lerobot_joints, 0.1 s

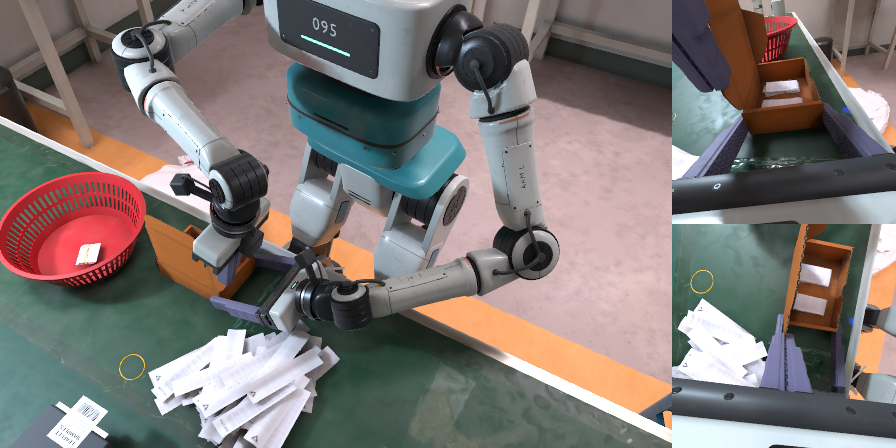R joints 88 -5 -95 72 -96 99 159, 454 23 114, 3 -26 -96, -99 -13 0, 1. L joints 16 34 -43 96 -80 46 -75, 409 -13 21, 12 -93 -36, -99 -13 0, 103. Torso joints 329. Base. Camera 797 526 881, -53 -41 -74, -61 79 -1
{"right_j1.pos": 87.7, "right_j2.pos": -4.8, "right_j3.pos": -94.7, "right_j4.pos": 71.7, "right_j5.pos": -96.2, "right_j6.pos": 99.5, "right_j7.pos": 158.8, "right_grip.pos": 1, "left_j1.pos": 16.1, "left_j2.pos": 33.7, "left_j3.pos": -42.8, "left_j4.pos": 96.1, "left_j5.pos": -79.9, "left_j6.pos": 46.0, "left_j7.pos": -74.5, "left_grip.pos": 80, "t1.pos": 329.0, "forward.pos": 0.0, "left.pos": 0.0, "turn_left.pos": 0.0}

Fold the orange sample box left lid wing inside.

{"right_j1.pos": 87.9, "right_j2.pos": -4.2, "right_j3.pos": -94.9, "right_j4.pos": 73.5, "right_j5.pos": -96.5, "right_j6.pos": 99.1, "right_j7.pos": 157.1, "right_grip.pos": 0, "left_j1.pos": 16.2, "left_j2.pos": 33.7, "left_j3.pos": -42.8, "left_j4.pos": 96.0, "left_j5.pos": -79.9, "left_j6.pos": 46.0, "left_j7.pos": -74.5, "left_grip.pos": 77, "t1.pos": 329.0, "forward.pos": -0.1, "left.pos": 0.0, "turn_left.pos": 0.0}
